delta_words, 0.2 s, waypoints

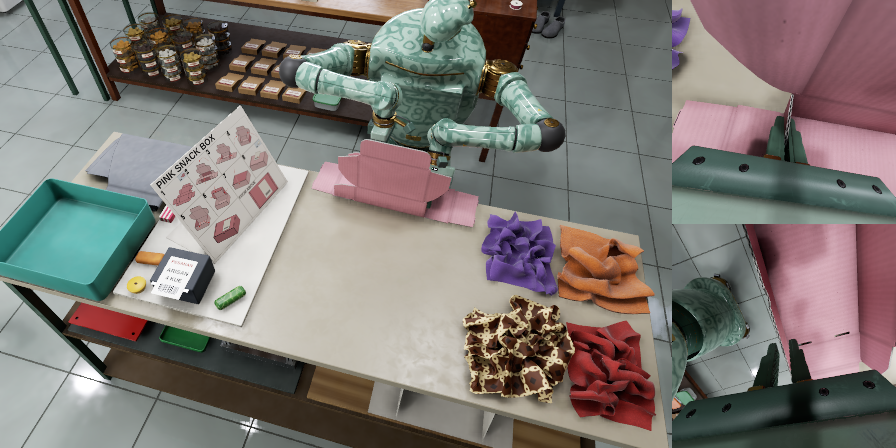R 140 1044 1104, 1 100 -6, -35 -5 -94, 15. L 269 1090 937, -20 75 -63, -94 3 33, 3. Base. Camera 1927, 0 78 62, 100 0 0

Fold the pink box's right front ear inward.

R left 9 up 18 away 6 tipaway 1 cw 10 tipright 3 L down 10 tipnear 2 tipright 1 close 3 B500500500
